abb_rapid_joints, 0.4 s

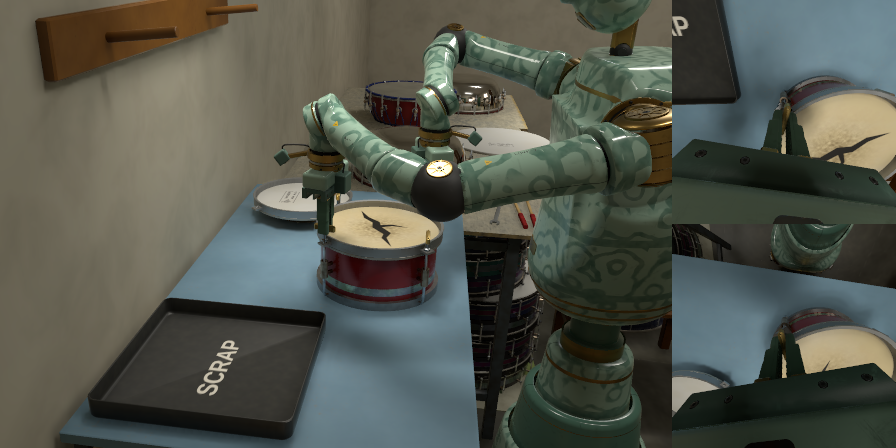R joints 109 30 -109 122 121 -89 96, 358 -99 160, -1 -1 -100, -35 94 -1, 7. L joints 80 15 -67 70 115 -127 -100, 556 98 159, 0 -1 -100, -26 -97 1, 7. Torso joints 387. Base. Camera 388 1235 649, 12 -91 -39, -99 -14 2
T_ROB_R: MoveAbsJ [108.6,30.0,-108.6,122.2,120.6,-88.9,95.5], vmax, fine, tool0;
T_ROB_R: g_MoveTo 7.1;
T_ROB_L: MoveAbsJ [79.5,15.3,-66.8,70.1,114.6,-127.0,-100.4], vmax, fine, tool0;
T_ROB_L: g_MoveTo 7.1;
Set_torso [387.1];
Set_base [0.0,0.0,0.0];

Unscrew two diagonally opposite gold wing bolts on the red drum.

T_ROB_R: MoveAbsJ [100.7,31.1,-100.6,121.3,121.3,-98.3,44.6], vmax, fine, tool0;
T_ROB_R: g_MoveTo 0.1;
T_ROB_L: MoveAbsJ [84.0,16.9,-75.4,69.8,116.9,-118.8,-48.8], vmax, fine, tool0;
T_ROB_L: g_MoveTo 0.2;
Set_torso [389.6];
